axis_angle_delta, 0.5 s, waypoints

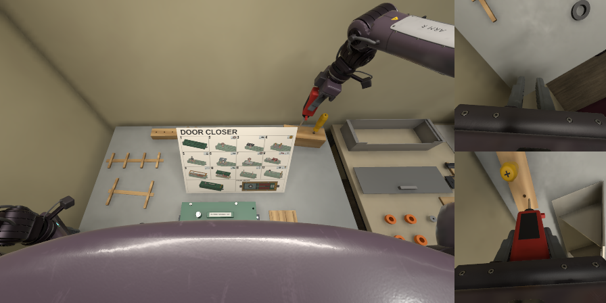R 617 -318 269, 5 19 -98, -95 30 1, 42. L 177 488 123, 0 0 -100, -63 -78 0, 18. Base. Head 0 60. Camera 123 1 769, 50 0 -87, 0 -100 0

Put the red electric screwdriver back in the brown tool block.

right position: 1.4 0.5 -2.1; rotation: -0.04 -0.27 -0.96 1.6; gripper: 3.2
left position: 0.0 0.1 0.0; rotation: -0.95 0.10 -0.29 0.2
base: 0.0 0.0 0.0
head: 0.0 -0.1
